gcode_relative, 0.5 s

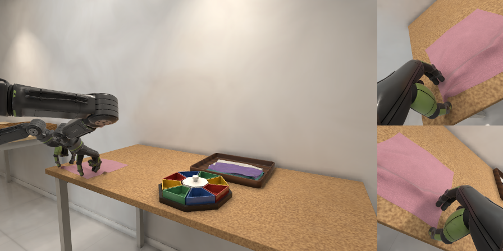R 455 -57 30, 1 5 -100, 100 -4 1, 45, tips 15 17 125, 24 77 125, 6 77 126, -9 40 66, -21 39 59. L 466 148 29, 1 -6 -100, -100 2 -1, 45, tips 15 -16 125, 24 -77 125, 6 -77 126, -10 -40 66, -21 -39 59. Base. Camera -138 -962 386, 84 52 -14, 53 -85 1

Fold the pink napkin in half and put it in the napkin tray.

T1 G91 G1 X2.0 Y1.0 Z-8.1 A0.0 B0.2 C0.1 S46.0
T2 G91 G1 X3.1 Y-0.6 Z-7.0 A0.0 B0.4 C0.8 S44.9
